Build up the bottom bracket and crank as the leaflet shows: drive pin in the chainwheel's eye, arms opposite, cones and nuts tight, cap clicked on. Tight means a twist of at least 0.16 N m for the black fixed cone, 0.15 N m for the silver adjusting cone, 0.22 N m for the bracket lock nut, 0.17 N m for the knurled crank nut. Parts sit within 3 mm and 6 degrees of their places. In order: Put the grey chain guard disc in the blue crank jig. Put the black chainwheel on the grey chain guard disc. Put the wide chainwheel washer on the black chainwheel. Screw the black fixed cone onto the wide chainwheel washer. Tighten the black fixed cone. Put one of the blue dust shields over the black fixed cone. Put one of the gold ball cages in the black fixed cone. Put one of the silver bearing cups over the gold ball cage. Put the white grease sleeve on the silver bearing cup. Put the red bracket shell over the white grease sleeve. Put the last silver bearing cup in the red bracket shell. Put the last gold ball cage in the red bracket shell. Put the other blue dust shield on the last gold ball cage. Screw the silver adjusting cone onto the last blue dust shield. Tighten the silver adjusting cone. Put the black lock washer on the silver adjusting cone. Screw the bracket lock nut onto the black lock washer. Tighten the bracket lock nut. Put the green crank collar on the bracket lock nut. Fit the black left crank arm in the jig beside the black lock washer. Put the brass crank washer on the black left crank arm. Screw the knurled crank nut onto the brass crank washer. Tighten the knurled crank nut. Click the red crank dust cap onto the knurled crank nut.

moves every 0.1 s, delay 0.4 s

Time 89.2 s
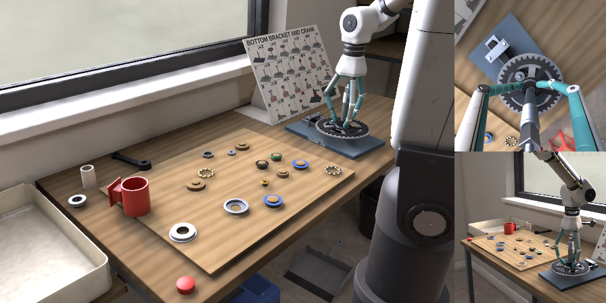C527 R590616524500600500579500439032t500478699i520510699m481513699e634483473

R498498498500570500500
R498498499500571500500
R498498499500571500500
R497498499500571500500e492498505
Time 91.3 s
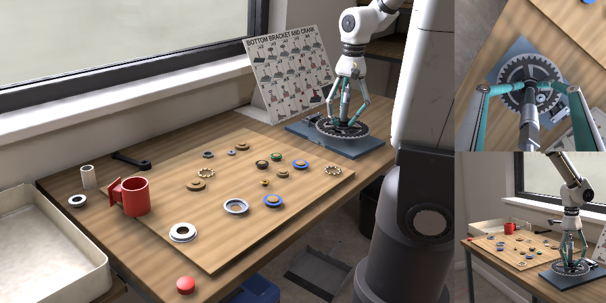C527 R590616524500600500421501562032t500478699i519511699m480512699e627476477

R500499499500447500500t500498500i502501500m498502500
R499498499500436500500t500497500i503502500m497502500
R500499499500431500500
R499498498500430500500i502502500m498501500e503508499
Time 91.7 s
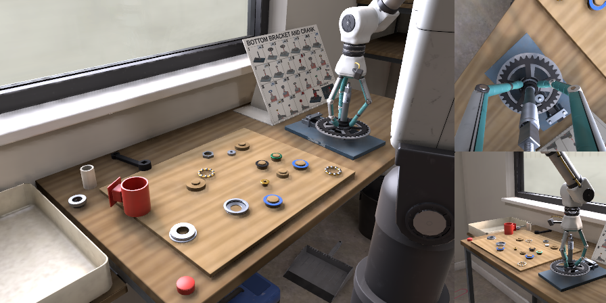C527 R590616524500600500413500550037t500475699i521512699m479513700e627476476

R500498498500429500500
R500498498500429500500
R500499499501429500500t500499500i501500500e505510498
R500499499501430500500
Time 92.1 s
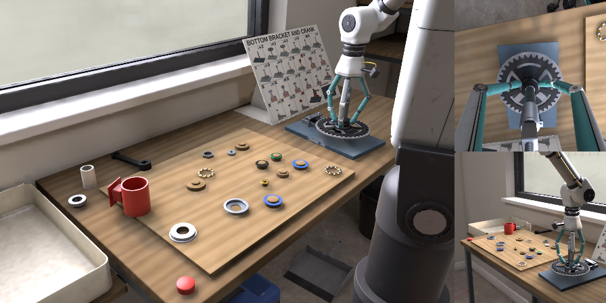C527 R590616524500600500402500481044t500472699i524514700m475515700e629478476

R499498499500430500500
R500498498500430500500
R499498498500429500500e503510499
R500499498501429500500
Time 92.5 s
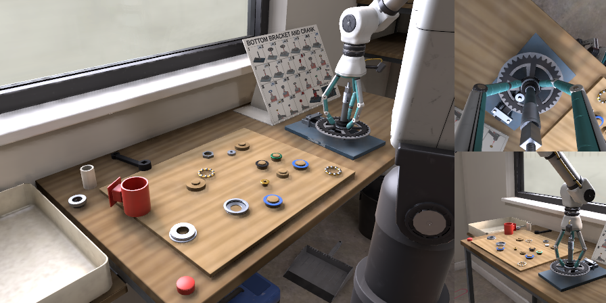C527 R590616524500600500446500416046t500471699i525515700m475515700e630479475

R500499498501429500500
R500498498500430500500
R499498499500430500500e501509500
R499498499500430500500
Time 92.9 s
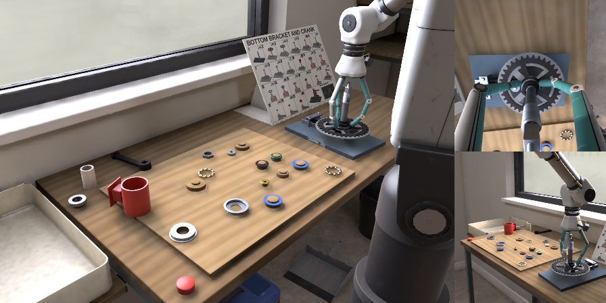C527 R590616524500600500523500403046t500471699i525515700m475515700e632481474

R499499499500430500500
R500498498500429500500e501508500
R500498498500429500500
R499498498501429500500
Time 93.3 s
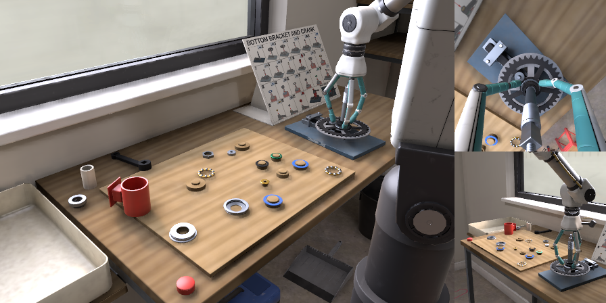C527 R590616524500600500586500448046t500471699i525515700m475515700e633483473

R500499498500430500500e501509500
R499499499500430500500
R500499499500430500500
R500499498500429500500e502508499
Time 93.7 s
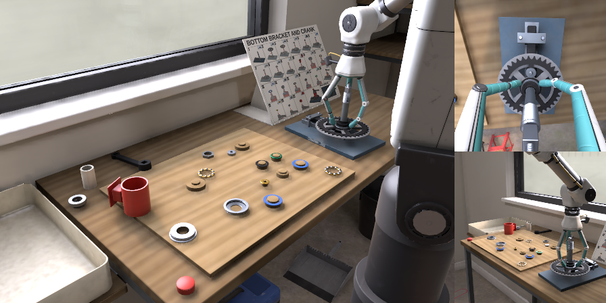C527 R590616524500600500599500516046t500471699i525515700m475515700e635484472

R500498498500429500500
R499498498500429500500
R499498499500433500500e501508500
R499499499500452500500
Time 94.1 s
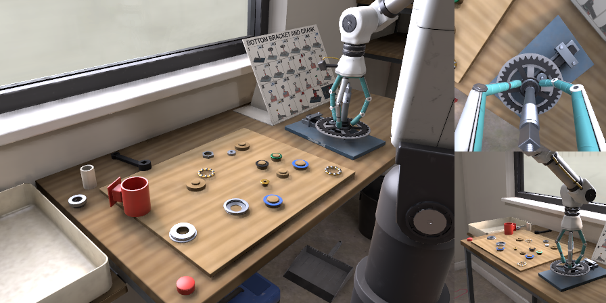C527 R590616524500600500548500587046t500471699i525515700m475515700e636486471

hold
R500498498500490500500
hold
hold
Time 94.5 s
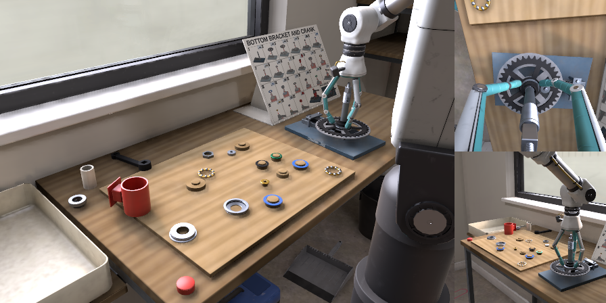C527 R590616524500600500481500598046t500471699i525515700m475515700e637487471

hold
R500499499500501500500t500504500i495497500m505497500
hold
R499499499500502500500t500504500m505497500
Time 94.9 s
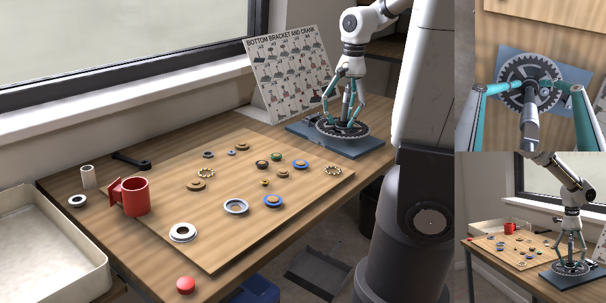C527 R590616524500600500458500591046t500471699i525515700m475515700e637488470

R499498498500504500500t500504500i495497500m505497500
R499498498500511500500t500499500m501499500
R499498498500520500500t500501500i498499499m502498499
R499499498500537500500t500509498i490495497m512493496
R500499498500553500500t500515496i482491493m519488493e495500504
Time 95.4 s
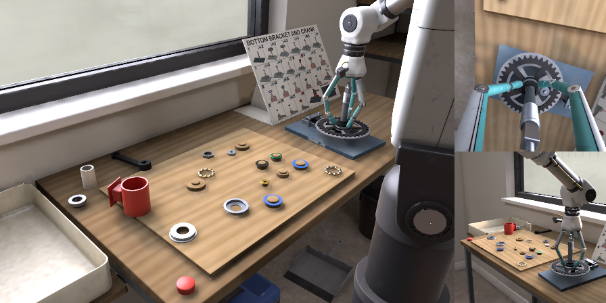C527 R590616524500600500459500591037t500474699i521512700m479513700e637488470

R500499498500564500500t500511497i484493495m516489495
R500498499500569500500t500512496i482492493m518487493
R500498498500570500500i482493494e495498504
R499498498500570500500
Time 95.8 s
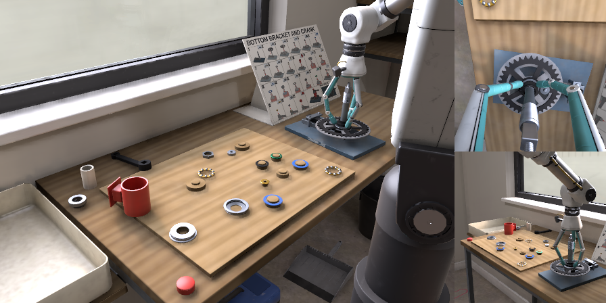C527 R590616524500600500478500598035t500475699i520510700m480513700e637488471

R499498498500571500500t500511497
R499498498500571500500e493498505
R499498498500571500500t500513496i479492492m520485492
R499498498500570500500t500515496i476491492m522484491e494499504
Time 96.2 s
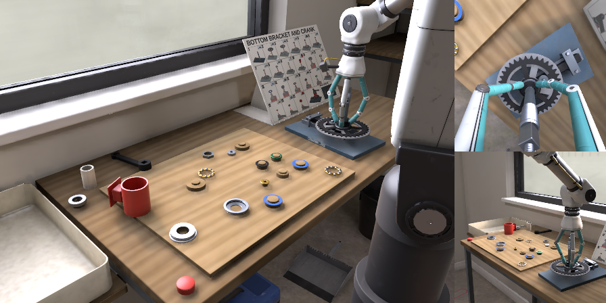C527 R590616524500600500550500586032t500477699i519509699m481513699e636486471

R499498498500570500500t500517495i474490490m525482490
R499498498500571500500e496500503
R499498498500571500500i473490490
R498498498500571500500t500516495m524482490
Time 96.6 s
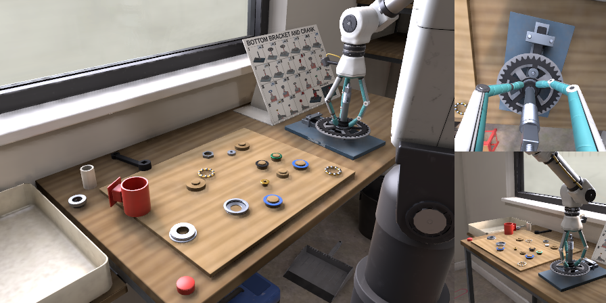C527 R590616524500600500597500524032t500477698i519509699m481513699e635484472

R498498498500570500500
R498498498500570500500e494499504
R498498498500570500500
R498498498500571500500i473491490
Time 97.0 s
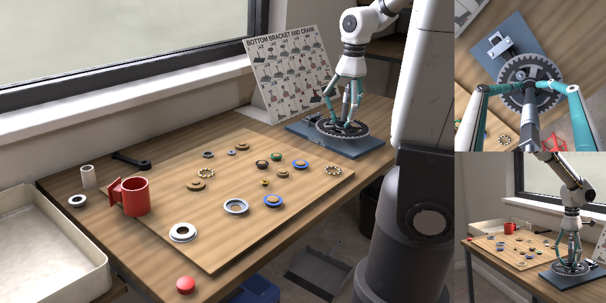C527 R590616524500600500589500455032t500478698i519509699m481513699e634483473

R498498499500571500500
R497498499501571500500e494499504
R497498499501570500500
R498498499501570500500
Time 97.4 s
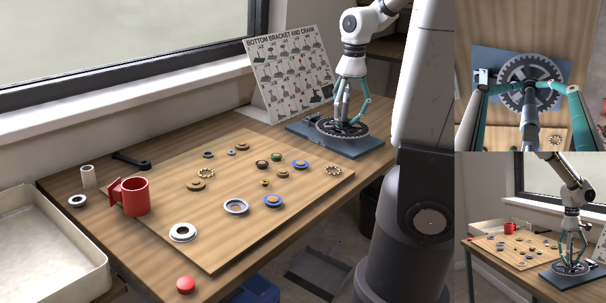C527 R591616524500600500521500402032t500477698i519509699m481513699e632481474

R498498499500571501500i473492490m525483489
R498498500500571500500e492499505
R498498500500571500500
R498497500500570500500
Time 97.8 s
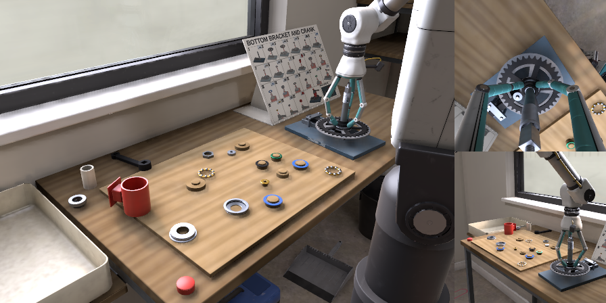C527 R591616524500600500444500417032t500477698i519510699m481513699e631480474

R499497500501571500500e494500504
R499498500501567500500
R499498500501548500500
R499498500500527500500
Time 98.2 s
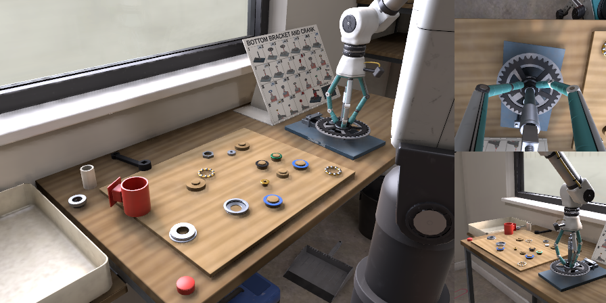C527 R590616524500600500401500483032t500477698i519510699m481513699e629478475

Ri472493490m525483490
hold
R500497500
hold
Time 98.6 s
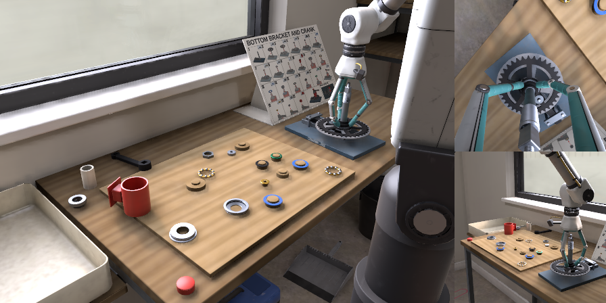C527 R590616524500600500416500554032t500477698i519510699m481513699e627476476

R500498500501499500500t500508498i486496496m513492496
R500498500501498500500t500499500i500499500m500500501
R500498500500493500500i501501500m499500500
R500499500500485500500t500499500i501501500m499501500
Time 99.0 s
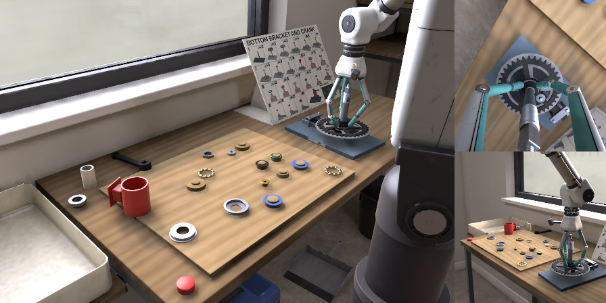C527 R590616524500600500421500562032t500477698i518510699m480512699e627476476

R500499499500471500500t500499500i501501500m498501500
R500499499500454500500t500498500i501501500m498502500
R500498498500440500500t500498500i502502500m497502500e505509498
R500498498500433500500
R499498499500431500500t500501500
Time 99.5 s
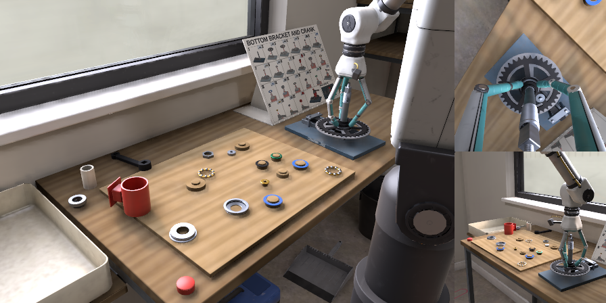C527 R590616524500600500419500559036t500475699i521511699m479513700e627476476

R500499498500430500500t500501500i502501500
R499499499501429500500t500499500i502501500m499500499e502510500
R499499498501429500500i502501500
R500498498501429500500t500498501m499500500
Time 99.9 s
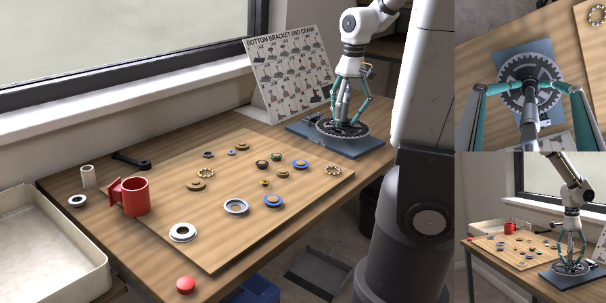C527 R590616524500600500400500501043t500472699i523513699m476515700e629478476

R500498498500430500500e502510500
R500498499500430499500
R500498499500430500500
R499498499501429500500e503510499
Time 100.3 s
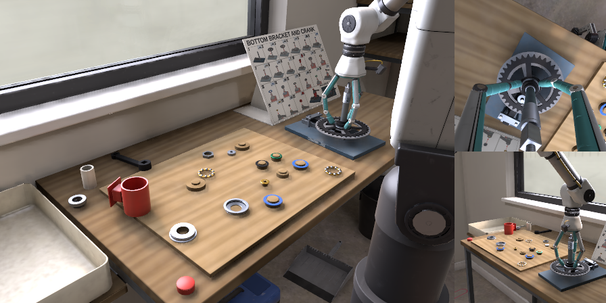C527 R590617524500600500430500429045t500472699i525514699m475515699e630479475

R500498498500429500500
R499499498500429500500
R500499498500430500500e501508500
R499499499500430500500
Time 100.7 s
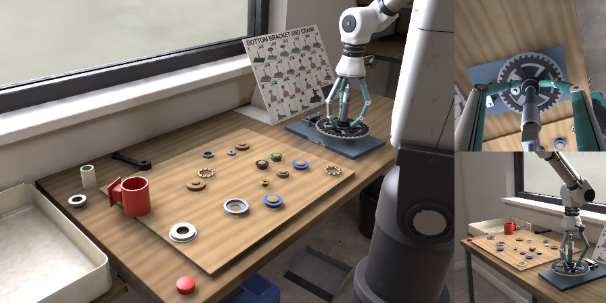C527 R590616524500600500502500400046t500470700i525514699m474515700e632481474

R499498499501430500500e501509500
R499498499500429500500
R500498498500429500500e502508499
R500498498500429500500
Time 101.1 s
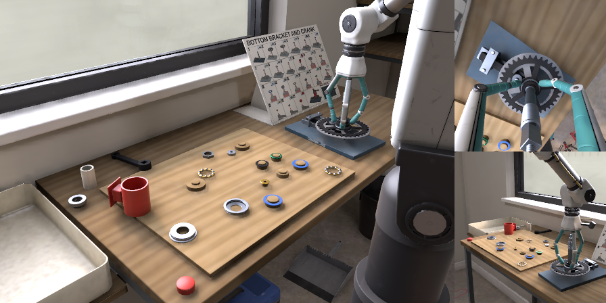C527 R590616524500600500567500426046t500471700i525514699m474515700e633483473

R500498498500430500500e501509500
R500499498500430500500
R500499499500430500500
R500499499500429500500e501509500
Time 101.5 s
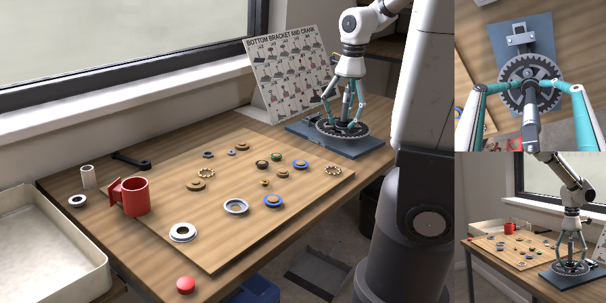C527 R590616524500600500600500507046t500471700i525514699m474515700e634484472

R499498499500429500500
R499498498500429500500
R499498498500430500500e501509500
R499498498500442500500
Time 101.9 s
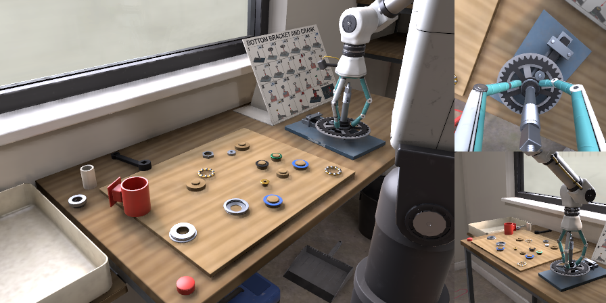C527 R590616524500600500565500576046t500471700i525514699m474515700e635486472

R500499498500463500500
hold
R500499499
R499498499
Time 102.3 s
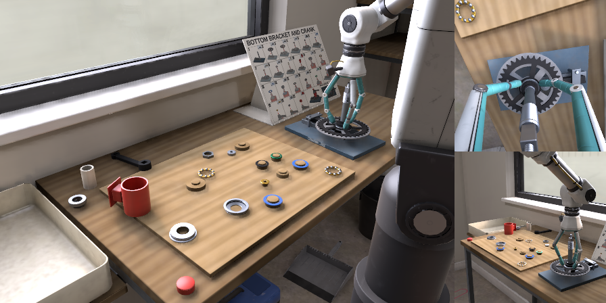C527 R590616524500600500490500599046t500471700i525514699m474515700e636487471

hold
hold
hold
Rt500506500i496498500m505497500
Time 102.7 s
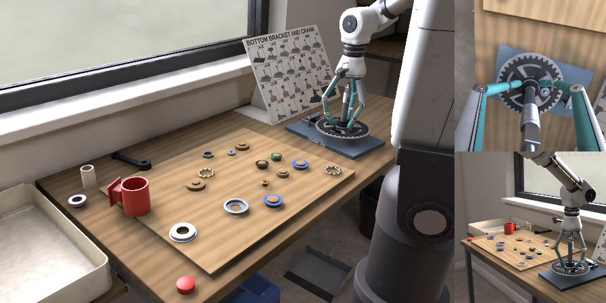C527 R590617524500600500459500591046t500471700i525514699m474515700e637488470

R500499498500501500500
R500499498500502500500t500506500i496497500m505497500
R499498499500504500500t500501500i496497500m501499500
R499498499500511500500i496498500
R499498499500520500500t500505499i496498499m505497499
R499499498500537500500t500513496i489494496m513492495
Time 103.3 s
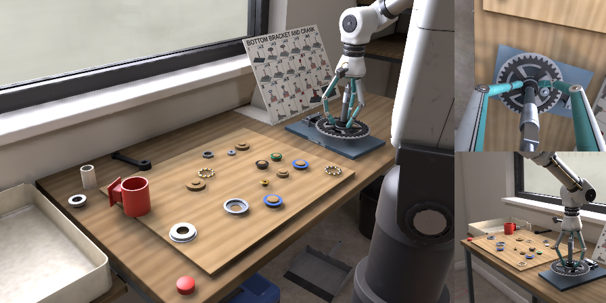C527 R590616524500600500459500591038t500475700i522513699m478513700e637488470

R499499498500553500500t500517495i483491494m519488494e495500504
R499499499500564500500m517489494
R499498499500568500500i482490494m518489494
R499498499500570500500t500517494i479488492m520487492e495500504
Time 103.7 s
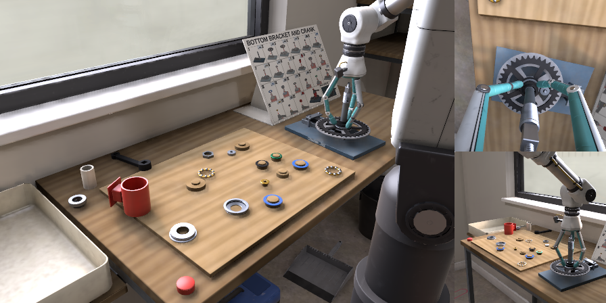C527 R590616524500600500469500595036t500475700i520511700m478513700e637488471

R499498499500570500500t500514496i483491494m517490494
R499498499500571500500
R499498499500571500500t500515496i482489494m518489494e493498505
R499498499500571500500t500517495i480488492m521487492
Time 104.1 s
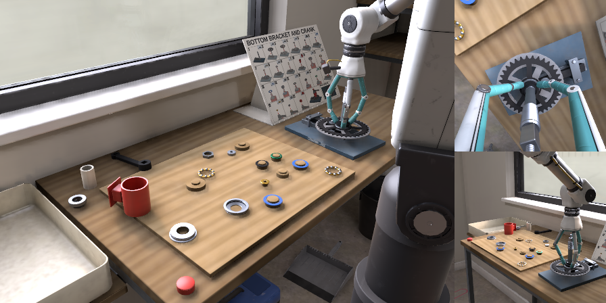C527 R590617524500600500532500595033t500477699i519511699m480512699e636487471

R499498499500571500500t500519494i477486491m523486491e496499503
R499498499500571500500t500516495i480487492m521487492
R499498499500570500500t500514496i482489493m518489494
R499498499500570500500e494497504
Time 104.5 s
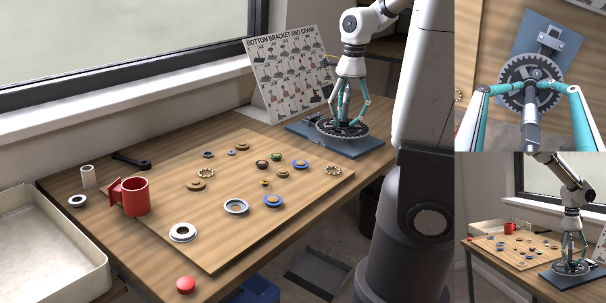C527 R590617524500600500590500543033t500478699i519511699m480512699e635485472

R499498499500570500500t500516495i479487492m521487492
R499498499500571500500t500514496i481489493m518488494e494499504
R500498498500571500500t500513496i482489493m516489494
R499498498500571500500e494498504
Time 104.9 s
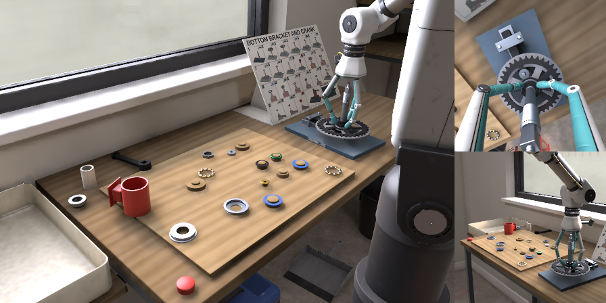C527 R590617524500600500596500474033t500478699i519511699m480512699e634484473

R499498498500571500500
R499498498500570500500t500513497e493500505
R499498498500570500500i481490494
R499497498500570500500m515489495
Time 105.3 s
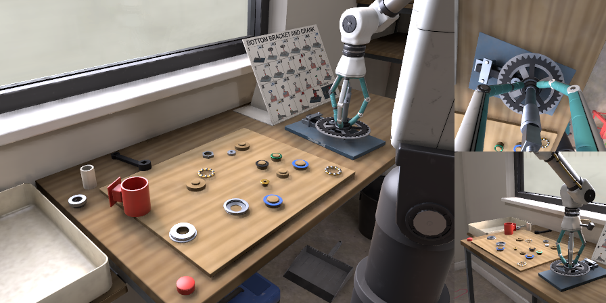C527 R590617524500600500539500408033t500478699i520511699m480513699e632482474

R499498498500571500500e494500504
R499498498500571500500t500516495i479490492m517488494
R499498498500571500500t500514496i481491494m515490495
R499498498500571500500t500515496i480491493m516490495
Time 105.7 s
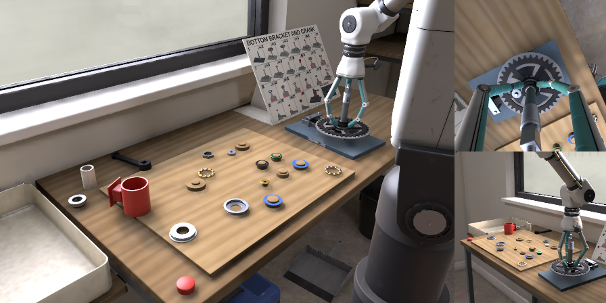C527 R590617524500600500471500404033t500478699i520511699m481512699e631480474

R499498498500571500500t500517495i478489492m519488493e494500504
R499498498500570500500t500515496i481490493m517489494
R499498499500567501500t500514496i482491494m516490495
R499498499500548501500t500515496i481490493m517490494
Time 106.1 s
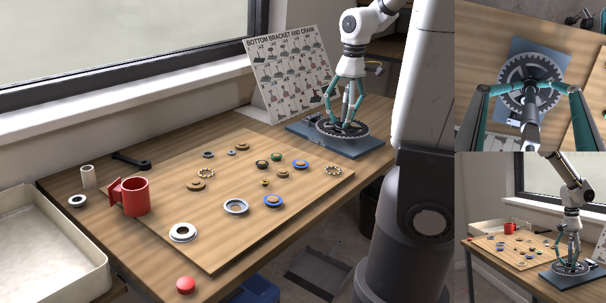C527 R590617524500600500407500464033t500477699i520511699m481512699e629478475

R499497499500527500500t500514496i482491494m516491495
Rt500516496i480489493m518489494
Rt500518494i477488491m521488492
Rt500520494i475487490m523486491
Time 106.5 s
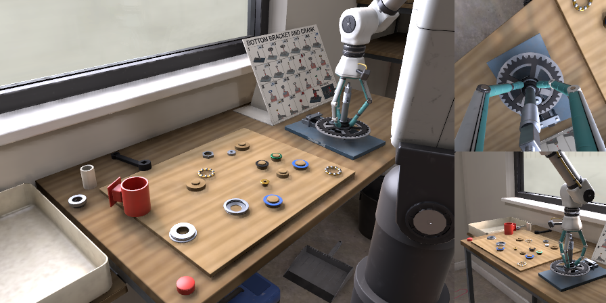C527 R590617524500600500409500541033t500477699i520511699m480512699e628477476

hold
R499498498500499500500t500510497i487493496m512493496
R499498498500498500500t500499500i500499500m500501500
R499498498500493500500t500499500i501500500m499501500
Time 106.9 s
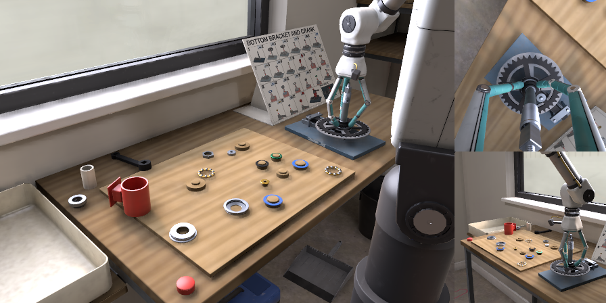C527 R590617524500600500421500561033t500477699i520511699m481512699e627476476

R499499498500486500500t500499500i502501500m499501500
R499499498500472500500t500499500i502501500m499501500
R499499499500455500500t500498500i502501500m499501500e502509500
R500499499500441500500t500496500i503502500m497502500
R500498499500433500500t500497500
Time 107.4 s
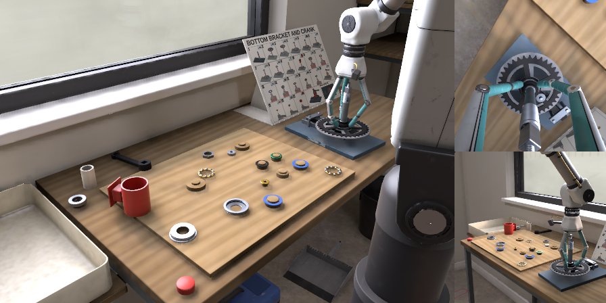C527 R590617524500600500420500560036t500475699i521511699m479512699e627476476

R500498498501430500500e504510499
R500498498500429500500i501501500
R500499498500429500500
R501499499500430500500e503509499
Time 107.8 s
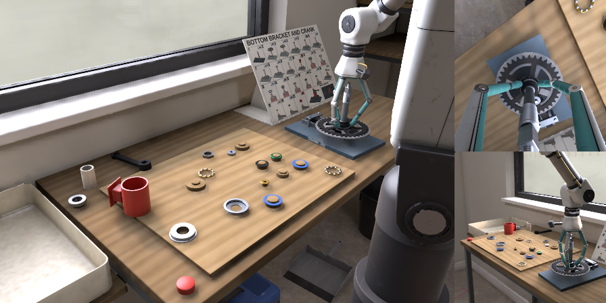C527 R590617524500600500402500521041t500472699i523513699m477514700e628477476

R500499499501430500500
R499498499501430500500
R500498498500429500500e503510499
R499498498500429500500
